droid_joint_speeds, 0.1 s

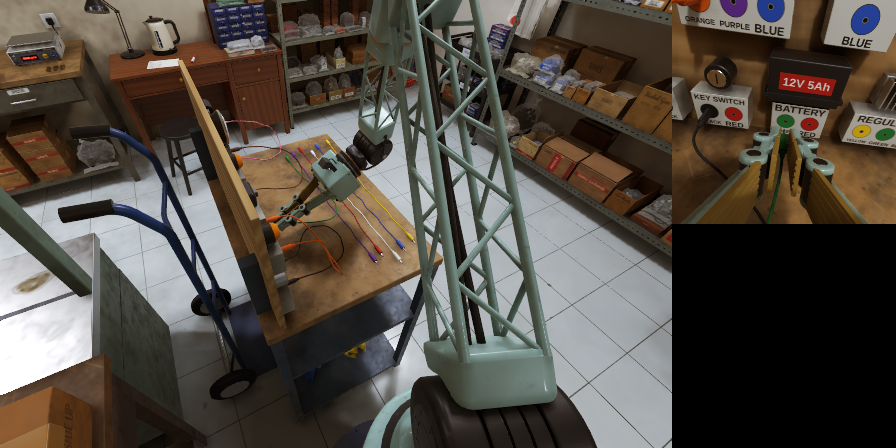R joints 22 53 111 60 67 16, 690 21 926, -1 87 -50, 100 1 -1, 10. Torso joints 155. Camera 51 173 1585, 61 -31 -73, -46 -89 0

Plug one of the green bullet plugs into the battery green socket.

[0.00, 0.00, 0.00, 0.00, 0.00, 0.00, 1.00, 0.000]
